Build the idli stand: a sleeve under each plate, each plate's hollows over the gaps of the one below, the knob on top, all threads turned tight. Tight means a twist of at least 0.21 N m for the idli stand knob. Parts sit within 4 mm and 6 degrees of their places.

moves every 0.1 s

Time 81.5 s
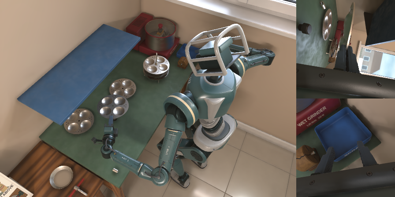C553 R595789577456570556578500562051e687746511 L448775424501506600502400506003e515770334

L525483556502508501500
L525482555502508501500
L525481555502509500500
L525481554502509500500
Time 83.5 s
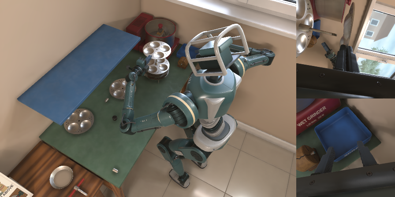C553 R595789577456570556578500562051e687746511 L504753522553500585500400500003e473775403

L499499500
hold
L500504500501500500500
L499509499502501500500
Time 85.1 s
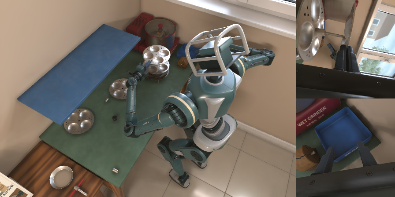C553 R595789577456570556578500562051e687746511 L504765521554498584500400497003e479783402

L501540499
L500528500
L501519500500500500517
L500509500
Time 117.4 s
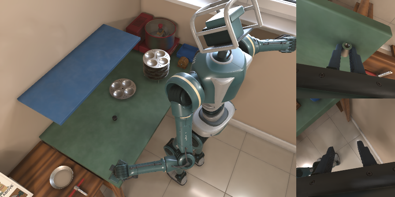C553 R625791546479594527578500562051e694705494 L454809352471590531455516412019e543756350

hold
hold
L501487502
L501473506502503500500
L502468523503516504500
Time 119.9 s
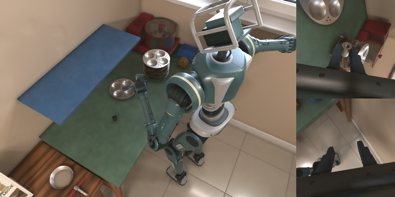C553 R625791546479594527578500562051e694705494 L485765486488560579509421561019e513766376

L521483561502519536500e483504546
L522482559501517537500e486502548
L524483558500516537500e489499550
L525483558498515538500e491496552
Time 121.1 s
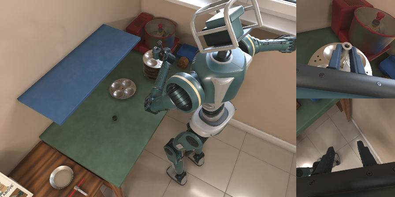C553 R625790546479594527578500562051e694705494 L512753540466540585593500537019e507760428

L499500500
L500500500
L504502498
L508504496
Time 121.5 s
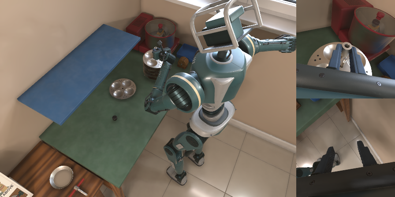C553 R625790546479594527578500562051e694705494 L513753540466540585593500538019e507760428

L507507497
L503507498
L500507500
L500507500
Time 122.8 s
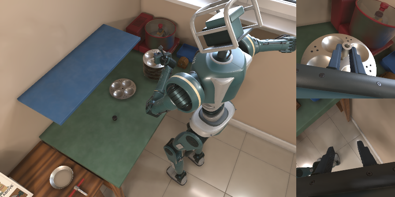C553 R625790546479594527578500562051e694705494 L514763539465540585593500538019e509763424

L500519499501500500515
L500510500
hold
hold
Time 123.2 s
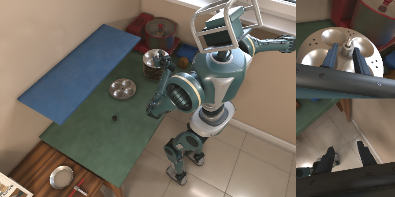C553 R625790546479594527578500562051e694705494 L514768539465539585593500538034e510764423

hold
hold
L506493487
R499500500 L510487472500500499508e501507480
R498499500 L506486458504501492500e498510462
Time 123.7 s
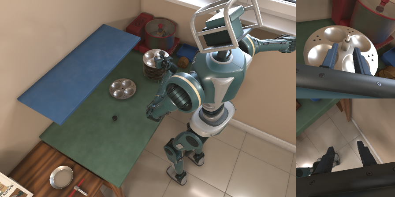C553 R625791546479594527578500562051e694705494 L516766534466540585593499538034e510765419

R498499500500500501500 L496487451509501484526
R498499500 L480494447511500478500
R498499500 L466502448512498475526
R498498500 L456509452512496473500
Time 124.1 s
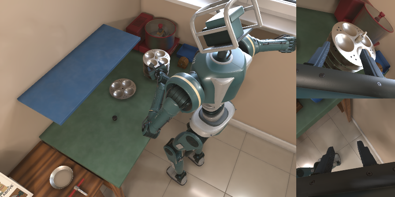C553 R624790546478594527578501562051e693706494 L509763513476536590588468535069e504766393

R499498499 L453513455512495472524
R501499499 L452516457512494471500e494479439
R502499499 L452520458512493470524e500479447
R502500500 L452523460513491469500
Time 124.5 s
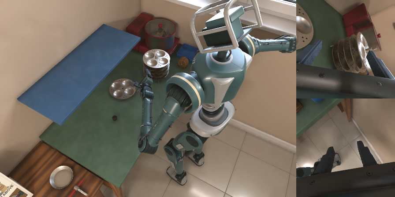C553 R624789546478594527578501562051e694705494 L487771492483527595559425532106e500757367

R502501500500500499500 L452525461513489468500
L453528462514488467500
R501501500 L455530463514487468500
L462529468512488472500
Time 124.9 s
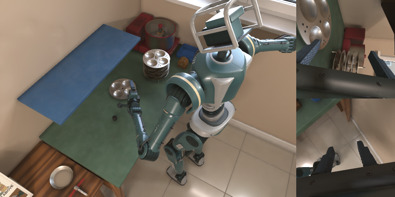C553 R625790546479594527578500562051e694705494 L470781479479519596518404523109e501751356

R501502501 L470525475509490478500
L483515487505494488500
L494505496502497496500
hold
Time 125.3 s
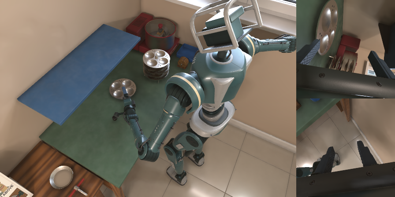C553 R625790546479594527578500562051e694705494 L462788472473515595496401514109e501750355

hold
L500500500
hold
L500505503
L500512508
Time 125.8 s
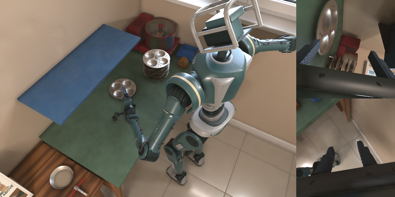C553 R625790546479594527578500562051e694705494 L462789472473515595496401515109e501750355

L500516511
L499516509
L499512506
L499505505
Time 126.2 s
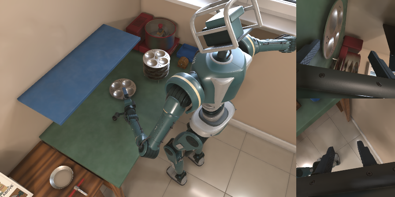C553 R625790546479594527578500562051e694705494 L461795476473515595496401514109e501754360

L497502512500501500500
L493501527
L491501530
L494501521
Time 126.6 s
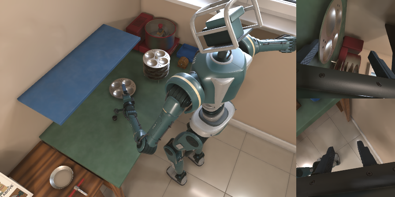C553 R625790546479594527578500562051e694705494 L459795484474515595496401515109e498756368

L497501508
L499501503
hold
L500501502501500500460
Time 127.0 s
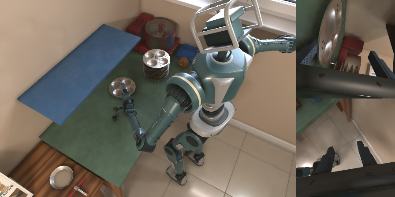C553 R625790546479594527578500562051e694705494 L458795486474515595496401515109e497756369

L500501501501500500460
L500500501501500500460
L500499500500500500460
L500499500500500500460
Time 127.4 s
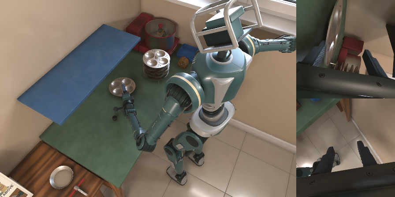C553 R625790546479594527578500562051e694705494 L458795487474515595496401514077e498757370

L500499500500500500460
L500500500500500500460
L500500500500500500460
L500500500500500500460
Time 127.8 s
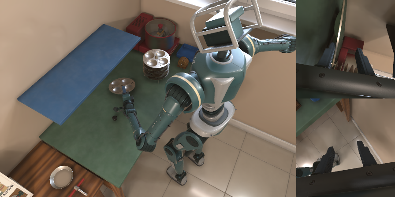C553 R625790546479594527578500562051e694705494 L458795487474515595496401514041e498757370

L500500500500500500460
hold
hold
hold
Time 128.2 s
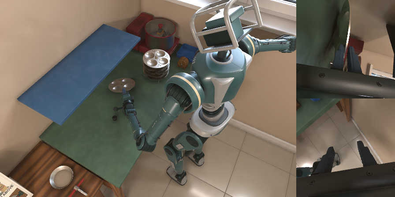C553 R625790546479594527578500562051e694705494 L458795487474515595496401514005e498757370

hold
hold
hold
L500484500
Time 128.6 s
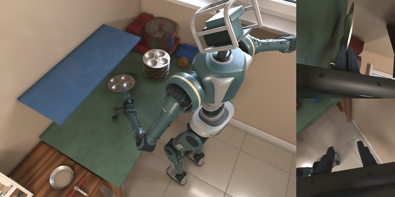C553 R625790546479594527578500562051e694705494 L458795487474515595496401515003e498757370

L501468501501501501500
L506453507504508501500
L513446514507516500500
L519443521508520500500
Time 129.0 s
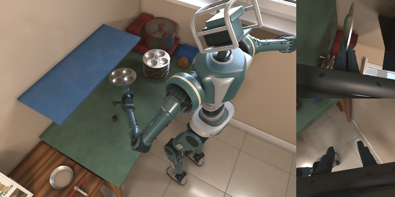C553 R625790546479594527578500562051e694705494 L460781488481512597498401512003e489748367

L524446525507521500500e454458514
L531450529506521500500e460463523
L536456531505521500500
L542465533505522500500
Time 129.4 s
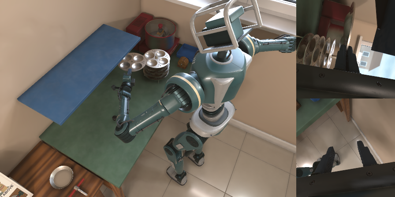C553 R625790546479594527578500562051e694705494 L472760499511504599500400504003e472733375

L546473535504522500500
L550484537502521500500
L551493536501519500500
L545502531501515499500
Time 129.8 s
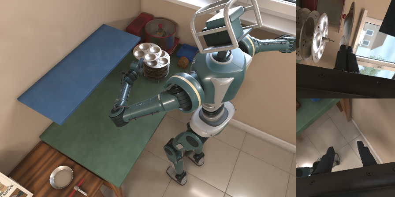C553 R625790546479594527578500562051e694705494 L494750515543500590500400500003e466729394

L536506525501511499500
L520505514
L507501505500502500500
L500500499500500500500
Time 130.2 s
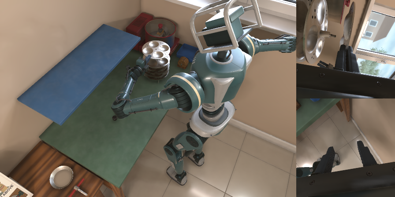C553 R625790546479594527578500562051e694705494 L504752522552499585499400500003e467730404

hold
L500501500
L502506500501501500500
L503511499501502501500
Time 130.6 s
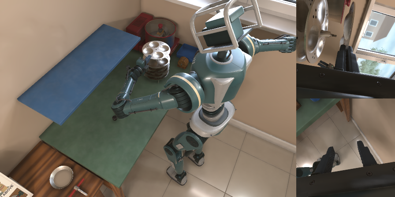C553 R625790546479594527578500562051e694705494 L504753522553499585500400499003e467731404

L502513499
L501511499
L500510500e501501503
L500508500e501500503
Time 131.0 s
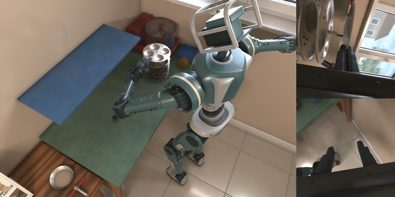C553 R625790546479594527578500562051e694705494 L505758522554499584500400499003e468732405

L500507500500500500500e502502502
L500506500e502504500
L500504500
hold
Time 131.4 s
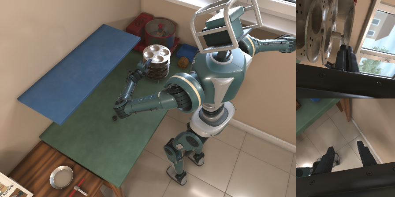C553 R625790546479594527578500562051e694705494 L505761522554500584501400499003e469733406

hold
hold
L500503500
L500506500
L500507500
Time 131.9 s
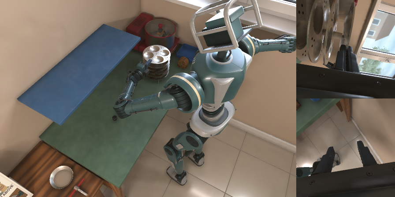C553 R625790546479594527578500562051e694705494 L505762522554500584501400499003e469734406

L500506500500500500517
L500504500
hold
hold
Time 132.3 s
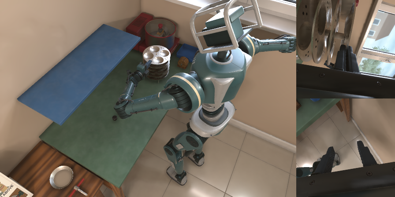C553 R625790546479594527578500562051e694705494 L505764522554499584500400499003e470735406

hold
hold
hold
hold
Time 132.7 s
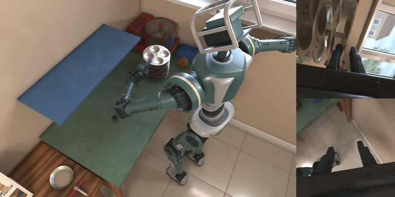C553 R625790546479594527578500562051e694705494 L505764522554500584501400499020e470735406

hold
hold
hold
hold
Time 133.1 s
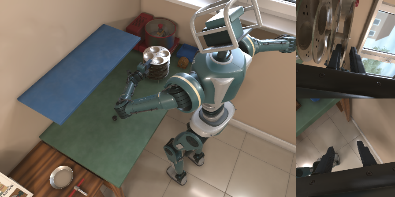C553 R625790546479594527578500562051e694705494 L505764522554500584501400499020e470735406

hold
hold
L492500487
R499500499 L483501473500498501504
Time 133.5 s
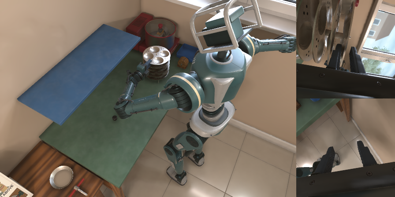C553 R625790546479594527578500562051e694705494 L505764521554500584501400499020e470734405

R498499499 L473504462499487505500
L469508457497475509512
R499499500 L469511456492472512500
R499500499499501501500 L472514458489475513500
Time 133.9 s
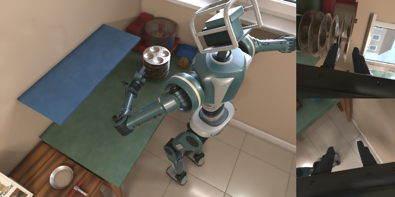C553 R625790546479594527578500562051e694705494 L493766505532507594509400504032e473736380

R499500499 L473515460486478513508
R499499500500500500500 L470520454480478514500
R500499499 L465523447473477515508e521494459
R501499499 L462525442468479515500e507481470
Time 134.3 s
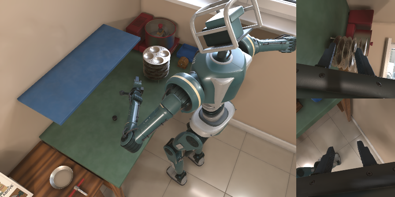C553 R624790546479594526578501562051e694705494 L479774484492538592524411539048e482736360

L461525442464483513508e494473483
R501500501 L460524442462486511500
R501501501 L461524442460488508500
R502501501 L462525441459490504500
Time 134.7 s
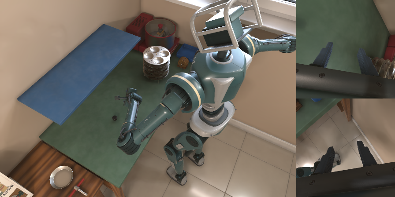C553 R625790546479594526579501562051e694705494 L463784460466575557524449582056e478726356

L464524443460492500500
R501500501501500499500 L469521450465493497500
L477517461472494495500
R500501500 L487510478484497496500
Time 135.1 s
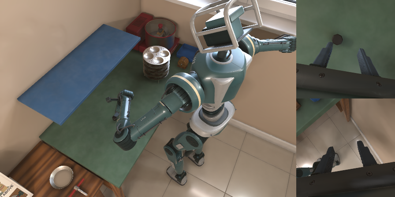C553 R625790546479594527578499562051e694705494 L451792441463592515516490598056e475725360

L495504492494499498500
hold
hold
hold
hold
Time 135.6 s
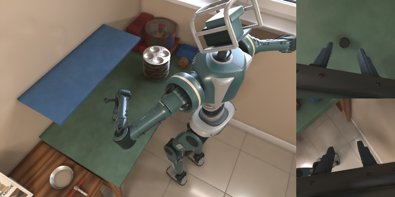C553 R625790546479594527578499562051e694705494 L449793437466594505514499599056e474725361

hold
L500501501
hold
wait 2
L497511499500500500493
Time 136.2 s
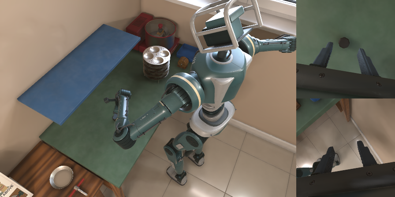C553 R625790546479594527578499562051e694705494 L449794437466594505514499599056e474725361

L494521499
L493526499
L493524500
L495520500
